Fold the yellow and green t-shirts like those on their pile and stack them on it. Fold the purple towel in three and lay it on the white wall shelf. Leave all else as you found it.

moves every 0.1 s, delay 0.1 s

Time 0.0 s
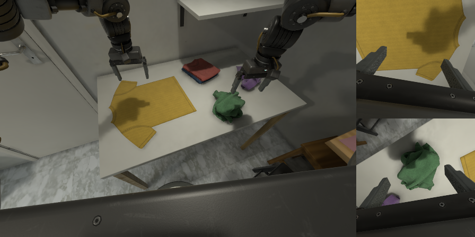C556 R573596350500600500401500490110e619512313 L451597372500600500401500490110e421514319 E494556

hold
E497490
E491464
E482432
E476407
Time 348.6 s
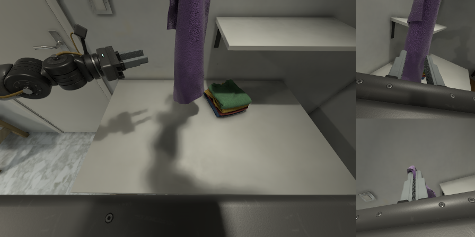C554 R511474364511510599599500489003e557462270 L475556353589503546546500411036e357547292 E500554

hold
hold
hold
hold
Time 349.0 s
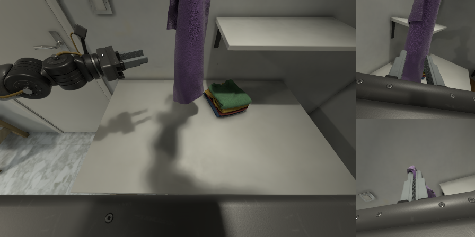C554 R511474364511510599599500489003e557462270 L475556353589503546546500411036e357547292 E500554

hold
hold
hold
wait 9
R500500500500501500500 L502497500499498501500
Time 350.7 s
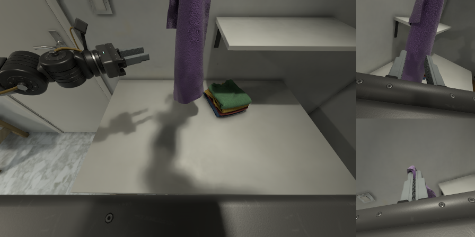C554 R511474365514510598599500485003e554463270 L476553354585508552552498415036e359542294 E500554

R500500501500503499500e489499494 L506488502496491504500
R500500500500503500500e487499493 L507487502496491505500
R500500500500504500500e487500494 L508486502495490505500
R501499501500504500500e487501496 L508485503495489505500
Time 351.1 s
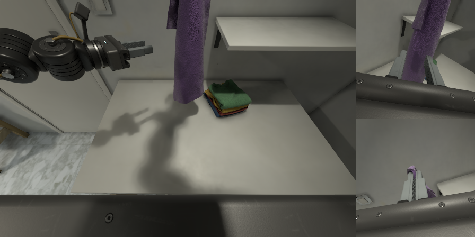C554 R511475365519511598598500481003e550463268 L479548355577517562563497422036e364531298 E500554

R501499501500504500500 L508486503495489505500
R501499501500504500500 L508486503495489506500e527449505
R500500501501504500500 L507486503495489506500e531446501
R500500501501504500500 L507485503495490505500e533448498
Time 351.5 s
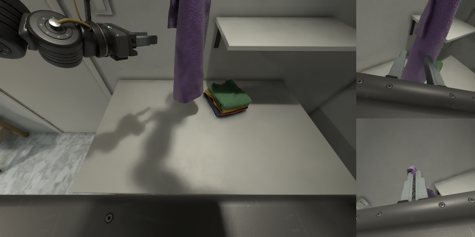C554 R511474366524511596597500476003e545464268 L482542356565527571574497433036e374512300 E500554

R500500501500504500500 L507486503495490505500e535452497
R499500501500504500500 L507487502495490505500
R500500501500504500500 L506489502496491505500
R500499501 L505489502496492504500
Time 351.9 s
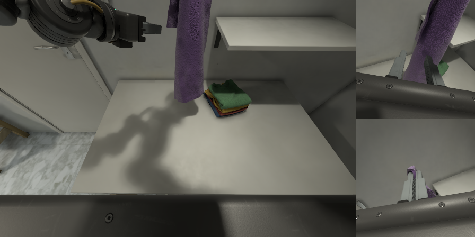C554 R511474366529511595596500471003e541465269 L485537358553535577583498444036e388494298 E500554

R500499501500502500500 L504491502497493503500
R500500501501502500500 L504492501498494503500
R500500501501502500500 L503494501498495502500
hold
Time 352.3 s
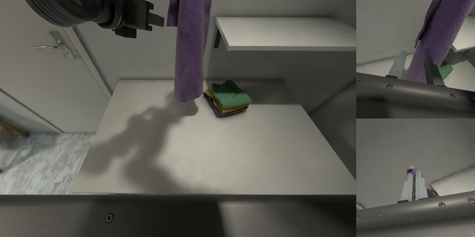C554 R511474367531510594595500468003e539466269 L486533358545540580587500451036e396486296 E500554

hold
L500500500500500501500
hold
hold
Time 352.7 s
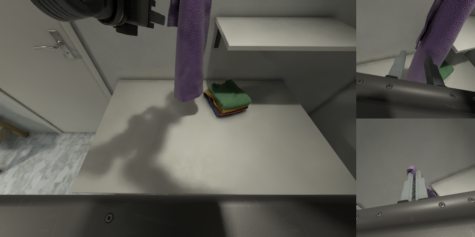C554 R511474367532510594595500468003e538466269 L486533358544541580588500452036e398485295 E500554

hold
hold
hold
hold
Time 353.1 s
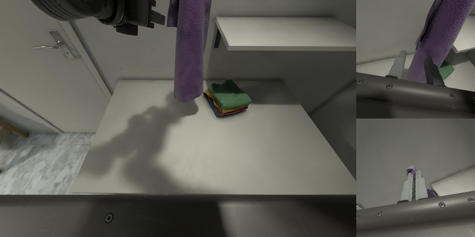C554 R511474367532510594595500468003e538466269 L486533358544541580588500452036e397485295 E500554

hold
hold
hold
hold
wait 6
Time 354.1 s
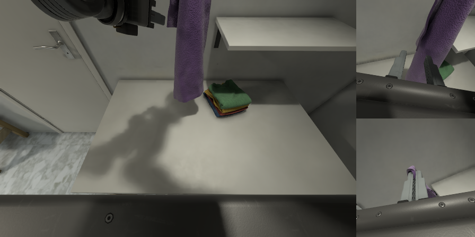C554 R511474367532510594595500468003e538466269 L486533358544541580588500452036e397485295 E500554

hold
hold
hold
hold
L502502504
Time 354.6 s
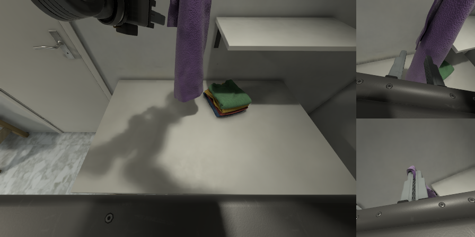C554 R511474367532510594595500468003e538466269 L486533358544541580588500452036e397485295 E500554

L505504509500500500497
L507506513
L508506516
L510508517
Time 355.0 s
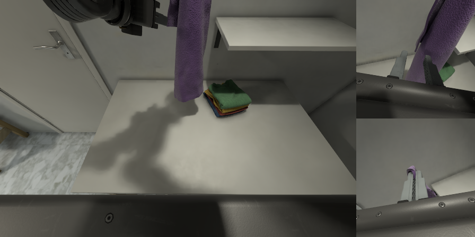C554 R511474367532510594595500468003e538466269 L489535364544541580588500452033e400488299 E500554

L510508518500500500497e511507513
L510508519e510507512
L510507518
L510507517
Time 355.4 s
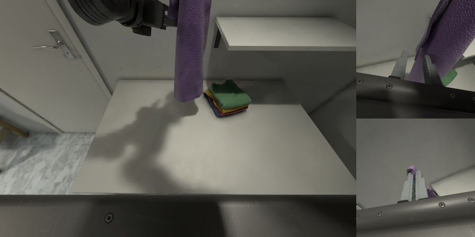C554 R511474367532510594595500468003e538466269 L493538371544541580588500452030e404491305 E500554

L508506515
L507505512
L505504509501500499497
L503502505
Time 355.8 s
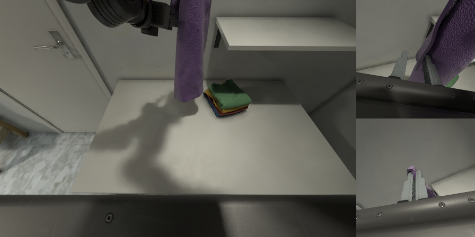C554 R511474367532510594595500468003e538466269 L496541376544541580588500452027e407494309 E500554

L501500502500500500500
L500499500
hold
L500500499
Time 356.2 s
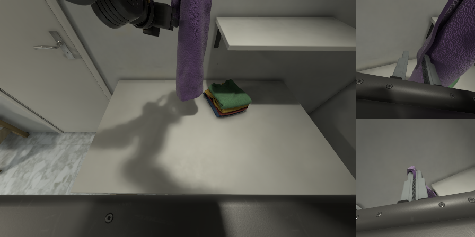C554 R511474367532510594595500468003e538466269 L496541377544541580588500452027e407494309 E500554

hold
hold
hold
hold
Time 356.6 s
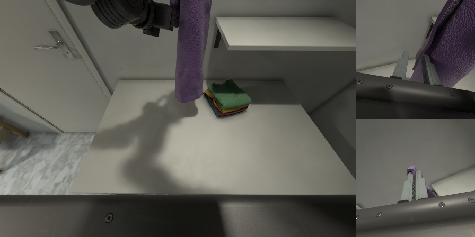C554 R511474367532510594595500468003e538466269 L496541377544541580588500452027e407494309 E500554

hold
hold
hold
hold
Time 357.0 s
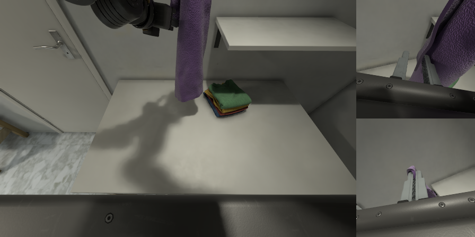C554 R511474367532510594595500468003e538466269 L496541377544541580588500452027e407494309 E500554

hold
hold
hold
hold
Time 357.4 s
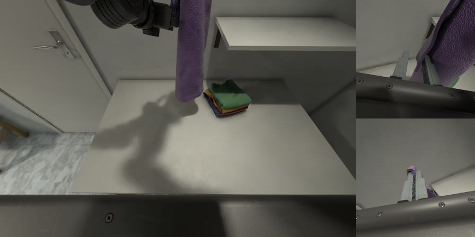C554 R511474367532510594595500468003e538466269 L496541377544541580588500452027e407494309 E500554

hold
hold
hold
hold
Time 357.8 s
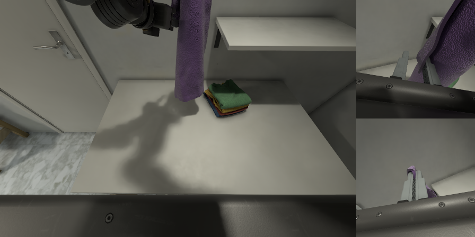C554 R511474367532510594595500468003e538466269 L496541377544541580588500452027e407494309 E500554

hold
hold
hold
hold
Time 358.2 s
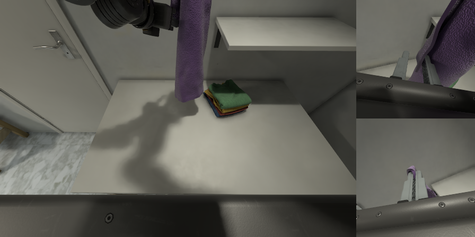C554 R511474367532510594595500468003e538466269 L496541377544541580588500452027e407494309 E500554

hold
hold
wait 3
L500500500500500500494
hold
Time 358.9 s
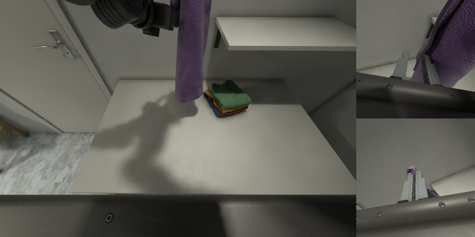C554 R511474367532510594595500468003e538466269 L496541377544541580588500452027e407494309 E500554

hold
hold
L500499499500500500493
hold
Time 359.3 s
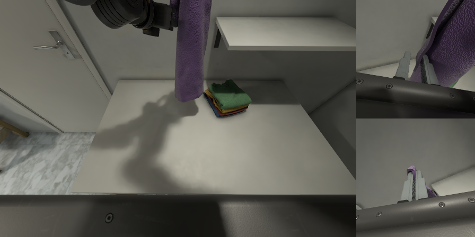C554 R511474367532510594595500468003e538466269 L496541377544541580588500452015e407494309 E500554

hold
L501500500500500500494
hold
L501500500500500500495
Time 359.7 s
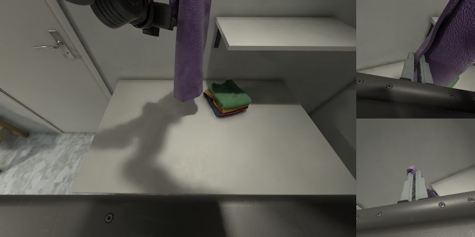C554 R511474367532510594595500468003e538466269 L496541377544541580588500452007e407494309 E500554

hold
hold
L500500499
hold
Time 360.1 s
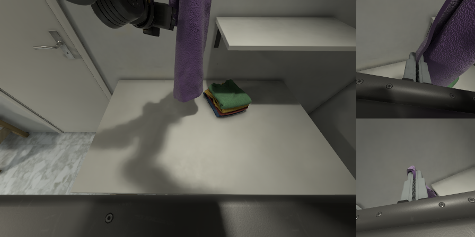C554 R511474367532510594595500468003e538466269 L497541377544541580588500452003e407494309 E500554

hold
hold
hold
hold
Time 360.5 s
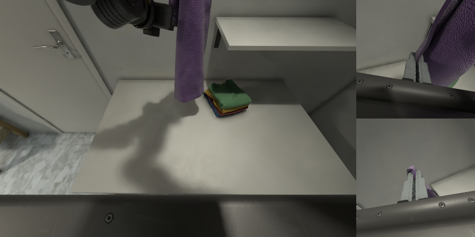C554 R511474367532510594595500468003e538466269 L497541377544541580588500452003e407494309 E500554

hold
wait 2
R500500500500498497500 L496497500501501502500
R500500501500496494500 L491495501503502505500
R501500501500493492500 L488493501504503507500
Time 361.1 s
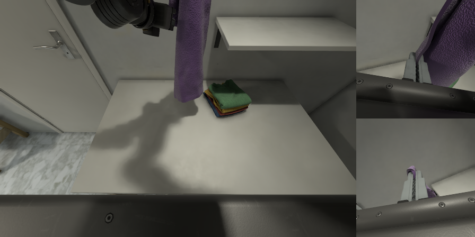C554 R511474367530509595595498470003e540465269 L495540377544541580587502451003e406494308 E500554

R501500502500492490500 L486492501504504508500
R501500502500491489500 L484491501505505509500
R501501503500490488500 L482491501505505510500
R500501503500489487500 L481490501506505511500e485496488
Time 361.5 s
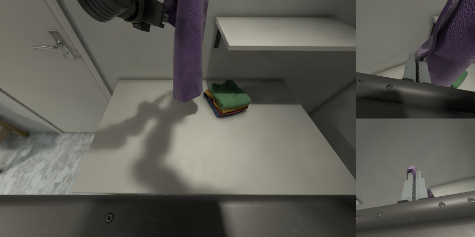C554 R511475368518506598597482483003e548463268 L488537377544541580582517446003e399494305 E500554

R500501503500488486500e530496505 L481489502506505511500e485495487
R501501503500488486500e535499511 L481488502506505511500
R501502504500488487500e537503516 L480488502505505511500
R501502505500489487500e537506517 L481488502505505511500
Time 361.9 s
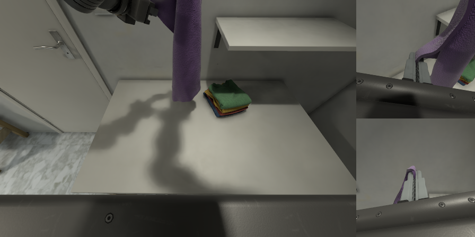C554 R511475370505504600594465497003e561463272 L481533378543541580575532443003e393492300 E500554

R501502504500489487500e536507518 L481487502506505511500
R501502504500489487500e536509518 L481486501506505510500
R502503504500489488500 L481486501505505510500
R502504504500489488500 L480484501505505510500
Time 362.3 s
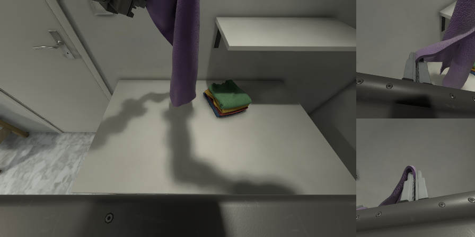C554 R511476371490504599585449510003e575466279 L473527379543541581565547441003e387492295 E500554

R502504504500489487500 L479483501506505511500
R502505504500489487500 L479482501506505511500
R502506505500489487500 L480482501506505511500
R502507505500488487500 L481481501505505510500
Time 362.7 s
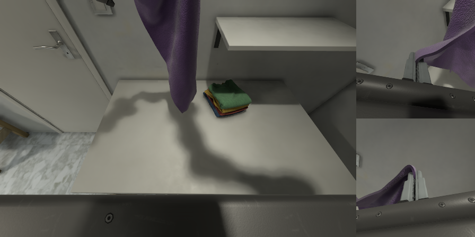C554 R512478373477508597572434522003e586469281 L465520379543541581553561441003e382492290 E500554

R502507505500488487500 L482481501505505510500
R503507504500489488500 L484481501506505510500
R502507504500489488500 L486481501506505511500
R502508504500489487500 L487480500506505511500
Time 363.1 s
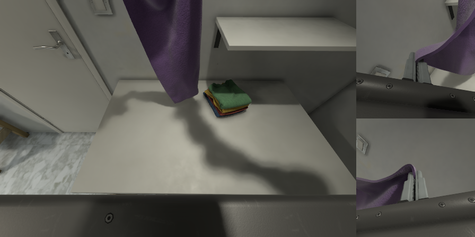C554 R513481375464513592555423533003e595473283 L458513380543540581539573443003e379491285 E500554

R502509504500489487500 L489480500505505511500
R502510504500488487500 L490479500506505511500e501491489
R502510504500488486500 L490479500506505511500
R502511504500489486500 L491478500506505511500
